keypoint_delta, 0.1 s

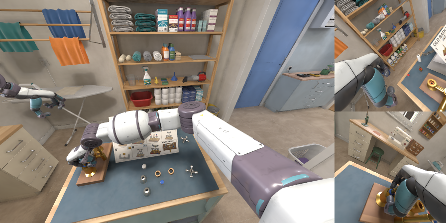R -443 600 318, 0 100 1, -100 0 0, 12, tips 24 35 134, 26 80 136, 9 54 92. L -619 367 494, 0 100 -1, -22 0 -97, 24, tips 24 -28 133, 25 -89 135, 9 -54 92. Base. Camera 708, 0 59 81, 100 0 0

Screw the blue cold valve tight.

R501500501486500494510500501t501505496i502492496m500500496 L500500500499500496501500504t500500500i500500500m500500500 B500500500
